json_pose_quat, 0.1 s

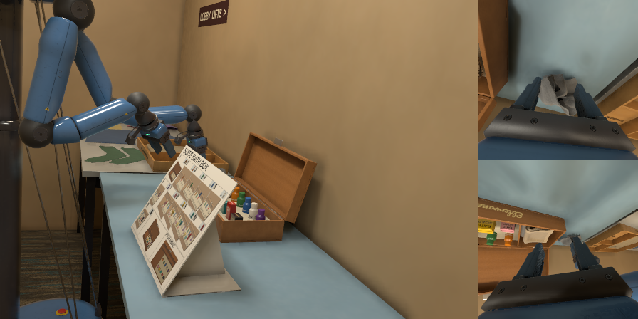R 405 -78 1009, 53 36 -77, -56 83 0, 57. L 606 157 907, 24 5 -97, -19 98 0, 65. Base. Camera 65 -1679 1344, 36 91 -20, 93 -34 11
{"right": {"position": [0.405, -0.078, 1.009], "rotation": [0.327, -0.275, 0.899, 0.099], "gripper": 0.057}, "left": {"position": [0.606, 0.157, 0.907], "rotation": [0.121, -0.095, 0.988, 0.011], "gripper": 0.065}, "base": [0.000, 0.000, 0.000]}

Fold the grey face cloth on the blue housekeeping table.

{"left": {"position": [0.606, 0.158, 0.907], "rotation": [0.121, -0.088, 0.989, 0.010]}}
